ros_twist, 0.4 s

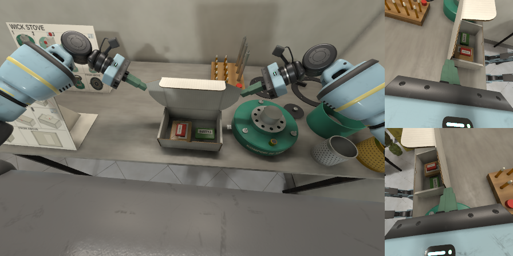R 577 -156 178, 0 77 -64, 100 -1 -1, 0. L 577 227 180, 1 -76 -65, -100 -1 0, 0. Base. Head 5 58. Camera 183 6 535, 53 4 -85, 8 -100 0

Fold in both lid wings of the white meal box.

right_twist: {linear: {x: -0.055, y: 0.013, z: 0.003}, angular: {x: 0.00, y: 0.00, z: 0.00}}
right_gripper: {position: 0.000}
left_twist: {linear: {x: -0.055, y: -0.014, z: 0.002}, angular: {x: -0.01, y: 0.00, z: 0.00}}
left_gripper: {position: 0.000}
cmd_vel: {linear: {x: 0.000, y: 0.000}, angular: {z: 0.000}}
head: {pan: 0.00, tilt: 0.00}
